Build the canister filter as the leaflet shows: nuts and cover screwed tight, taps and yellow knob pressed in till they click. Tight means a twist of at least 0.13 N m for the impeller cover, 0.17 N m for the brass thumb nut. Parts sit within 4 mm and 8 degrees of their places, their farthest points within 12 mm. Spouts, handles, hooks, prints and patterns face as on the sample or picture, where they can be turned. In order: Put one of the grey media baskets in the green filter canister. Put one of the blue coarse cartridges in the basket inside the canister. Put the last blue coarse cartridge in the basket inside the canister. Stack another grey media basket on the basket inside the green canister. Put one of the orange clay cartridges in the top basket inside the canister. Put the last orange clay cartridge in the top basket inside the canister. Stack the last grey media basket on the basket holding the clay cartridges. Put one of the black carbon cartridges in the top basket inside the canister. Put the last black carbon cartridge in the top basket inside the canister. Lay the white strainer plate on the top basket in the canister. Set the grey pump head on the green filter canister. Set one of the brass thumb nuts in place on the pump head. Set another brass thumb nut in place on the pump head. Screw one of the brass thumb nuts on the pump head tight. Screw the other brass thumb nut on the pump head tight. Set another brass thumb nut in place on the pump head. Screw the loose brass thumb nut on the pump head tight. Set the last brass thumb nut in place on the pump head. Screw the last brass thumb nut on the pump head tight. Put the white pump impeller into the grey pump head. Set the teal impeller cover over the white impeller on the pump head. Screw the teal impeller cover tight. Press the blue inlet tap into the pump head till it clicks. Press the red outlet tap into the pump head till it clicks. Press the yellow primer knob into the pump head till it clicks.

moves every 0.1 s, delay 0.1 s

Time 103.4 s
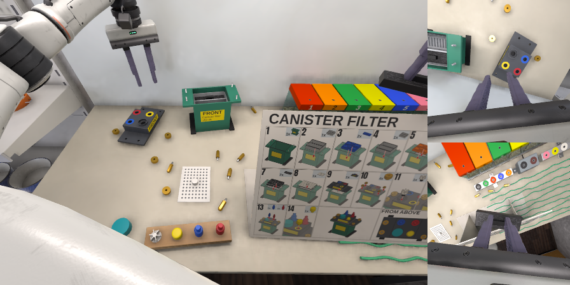C548 R599545330500600499585499447028e597504261 L443583391500600500410500457040e418532322 E523549

L499500500 B504500579
B504500579
R500500500 L500500499 B504500578
B504500576
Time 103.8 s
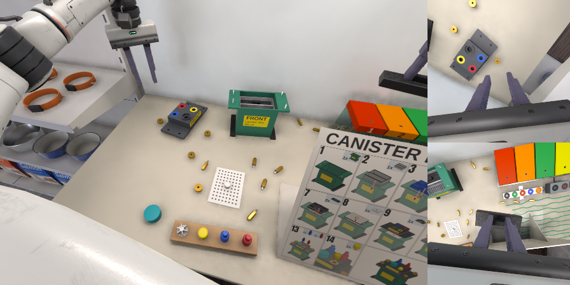C548 R599545330501600499585499447028e597504261 L443583391500600500410500457040e418532322 E523549

B504500573
B504501569
B504501563
B503500556
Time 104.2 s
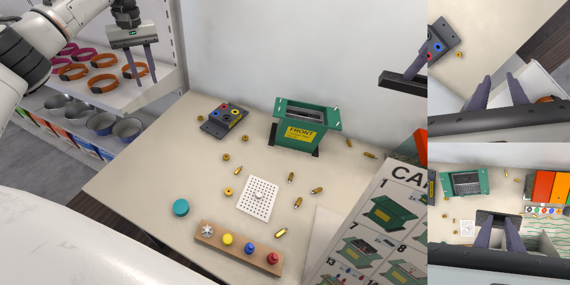C548 R599545331501600499585499447028e597504261 L443583391500600500410500457040e418532322 E523549

L501500500 B503500549
R501499499 B502500541
R501499499 B502500532
R501500499 L501499500 B501500523
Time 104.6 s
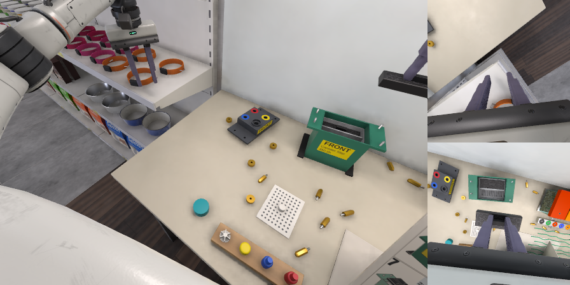C548 R599544330501600499585499447028e598504260 L444583391500600500410500457040e419532322 E523549

B501500514
R502500499 L502500500
hold
hold
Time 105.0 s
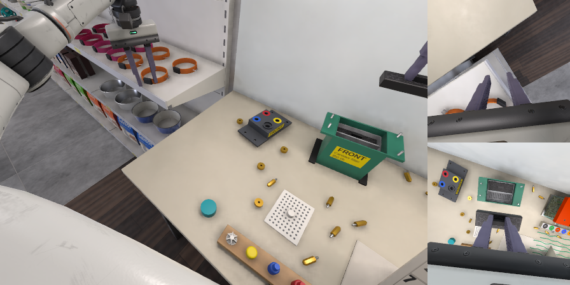C548 R600545330501600500585499447028e598504260 L444583391500600500410500457040e419532322 E523549

hold
hold
hold
hold
R501507508503500500500
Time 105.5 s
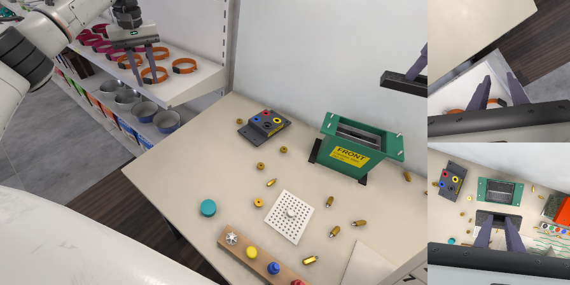C548 R600545330501600500585499447028e598504260 L444583391500600500410500457040e419532322 E523549

R503516516505500500500
R505528518505500501500
R506536517504500500500
R506543506499500500500
